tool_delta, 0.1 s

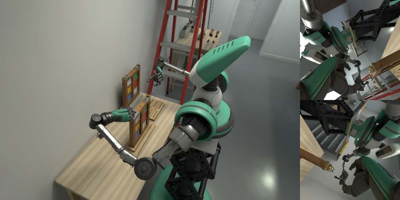R 52 746 1134, -69 24 -68, 70 0 -71, 32, tips 15 14 124, 15 79 125, 6 44 74, -10 40 66, -21 39 60. L -87 745 828, 23 24 94, -97 -1 24, 32, tips 15 -14 125, 15 -79 125, 7 -44 74, -10 -41 66, -21 -39 59. Base. Camera 1158, 3 62 78, 100 -5 0

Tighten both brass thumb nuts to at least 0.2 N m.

done
